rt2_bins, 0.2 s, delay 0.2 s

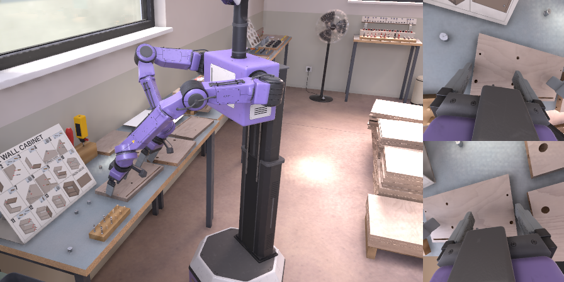R 436 -168 845, 42 -23 -88, -77 -60 -21, 94. L 610 -33 846, 12 -47 -88, -77 -59 21, 94. Base. Camera 938 1311 1663, -45 -79 -42, -87 50 1

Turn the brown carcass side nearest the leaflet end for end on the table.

0 132 131 127 128 128 128 0 124 125 127 128 128 128 1 128 128 128
